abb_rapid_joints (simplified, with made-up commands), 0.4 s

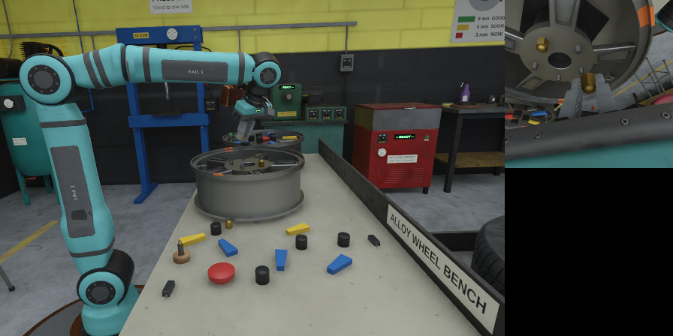R joints 49 -7 101 23 102 -123, 427 -291 264, 11 45 -89, -97 24 1, 20. Base. Camera -382 -809 435, 82 49 -28, 51 -86 -3
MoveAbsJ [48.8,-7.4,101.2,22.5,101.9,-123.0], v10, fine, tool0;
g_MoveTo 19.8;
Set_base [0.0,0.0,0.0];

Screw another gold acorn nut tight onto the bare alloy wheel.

MoveAbsJ [46.3,-7.4,108.8,24.2,93.0,-120.9], v200, fine, tool0;
g_MoveTo 0.7;
